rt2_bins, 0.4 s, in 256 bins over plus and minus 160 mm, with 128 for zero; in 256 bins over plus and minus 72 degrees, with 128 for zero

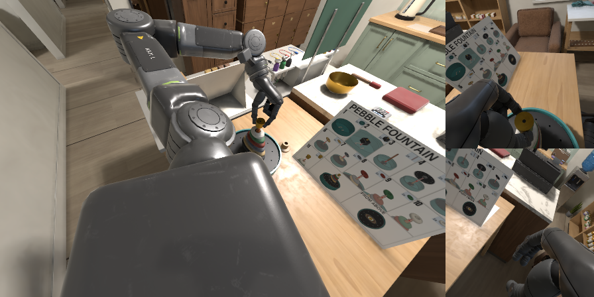R 348 -299 304, -4 13 -99, 94 33 0, 30, tips 15 24 124, 24 69 125, 6 70 125, -10 40 66, -22 40 60. L 223 369 242, -30 -35 -88, -75 67 -1, 11, tips 16 -26 124, 16 -59 125, 7 -45 62, -10 -42 56, -22 -42 51. Base. Head 75 56. Camera 7 69 606, 15 53 -83, 96 -26 0

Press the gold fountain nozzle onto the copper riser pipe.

0 128 128 128 128 128 128 175 128 128 128 128 128 128 128 128 128 128 128 128 128 128 128 128 128 121 127 128 128 255 128 128 128 128 128 128 128 128 128 128 128 128 128 128 128 128 128 128 128 128
